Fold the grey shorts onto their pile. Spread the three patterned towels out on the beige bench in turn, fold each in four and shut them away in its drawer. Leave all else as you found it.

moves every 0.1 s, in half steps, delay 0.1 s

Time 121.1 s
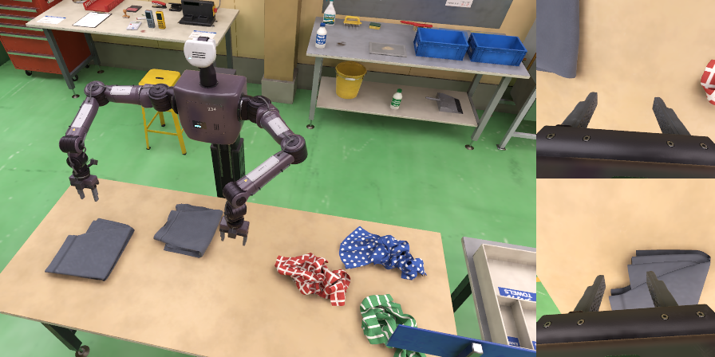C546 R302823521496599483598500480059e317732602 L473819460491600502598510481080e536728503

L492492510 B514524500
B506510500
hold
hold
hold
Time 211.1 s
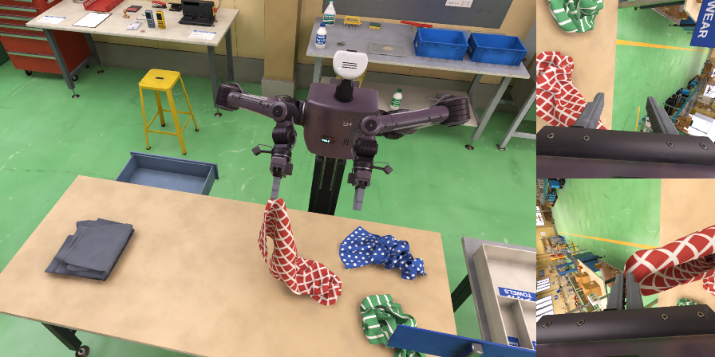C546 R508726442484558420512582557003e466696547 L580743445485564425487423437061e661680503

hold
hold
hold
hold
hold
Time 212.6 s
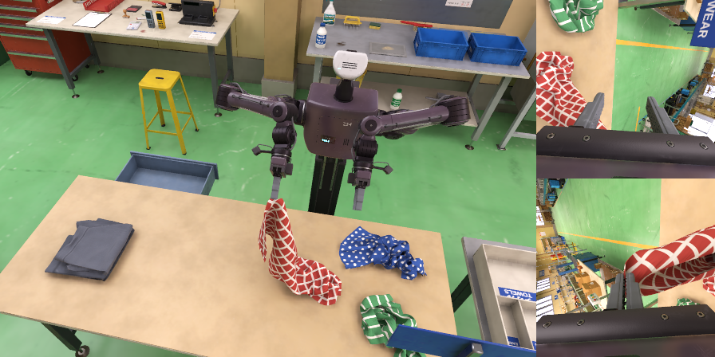C546 R508726442484558420512582557003e466696547 L580743445485564425487423437061e661680503

hold
hold
hold
hold
hold
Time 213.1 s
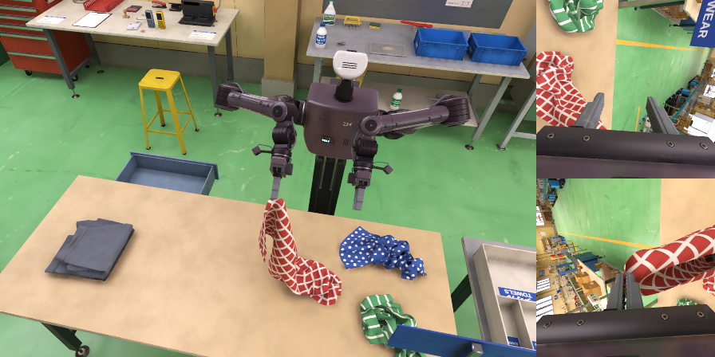C546 R508726442484558420512582557003e466696547 L580743445485564425487423437061e661680503

hold
hold
L503530495504510491497
L504562489511518483495
L505572487513520483500
L505570487513520483500e501526477
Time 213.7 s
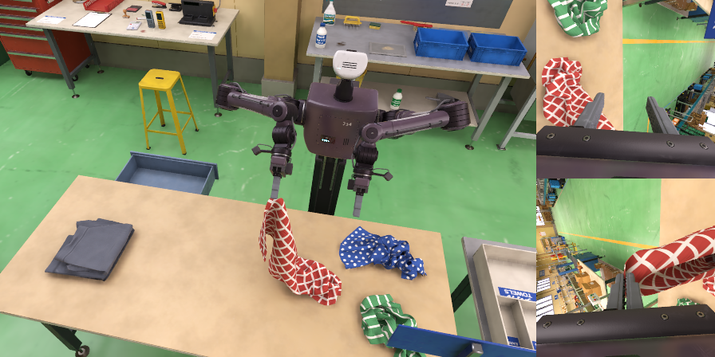C546 R508726442484558420512582557003e466696547 L580754443484571431473430434057e662685499

L506568488510522481497e495522479
L506566490510522481496e493522477
L506562488513520483500e491524477
L506562488513520483500e485524477
L504562489512520481500e480522476
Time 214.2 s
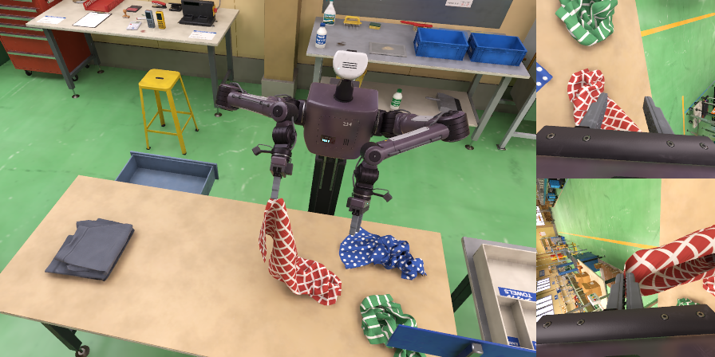C546 R508726442484558420512582557003e466696547 L581773439484581443449444435052e660691494

L504560489512520481496e478520476
L506558490513520483500e477520479
L506556490511522483500
L506554490510522481500e476528477
R503498503 L506550490511520483497e478538474
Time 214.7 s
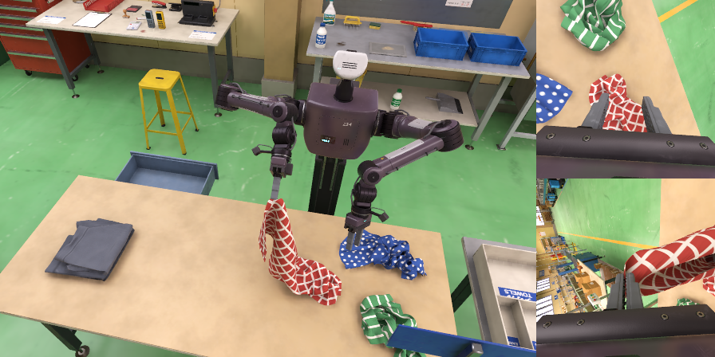C546 R508726442484558420512582557003e466696547 L582788435489588454429461441048e655695489

L504548491511522487500
L502546489510524492500
L502542489511524495500
L504540489511524495497
L504538489511526495500
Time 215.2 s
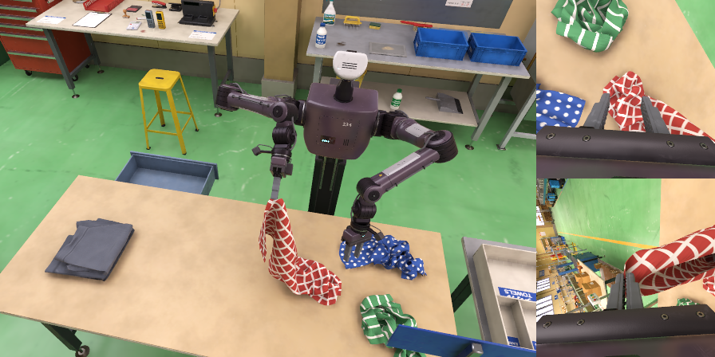C546 R508726442484558420511582557003e466696547 L583802431489594468413475457042e651704484

L504536489511526495500
L503534487511526493500e480532484
L503534487511526493500e480536484
L502536489511524495500e478538484
L502536491511524495497e476540485
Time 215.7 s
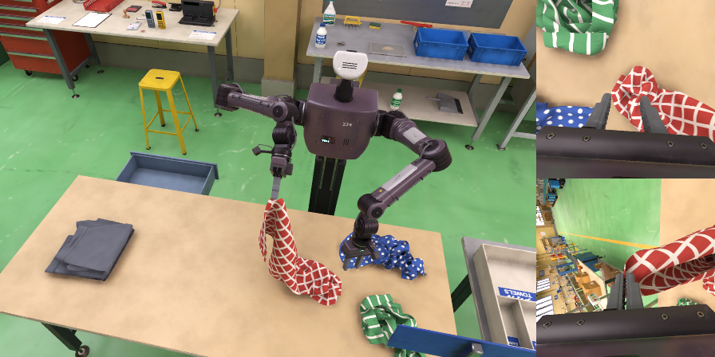C546 R508726442484558420512582557003e466696547 L583812428488597481404483476042e648710481

L505536493511526493500e468536487
L505536493511526493496e467536489
L503540493511524495500e465542489
L502542498511524495500e461546490
L504546499511526493500
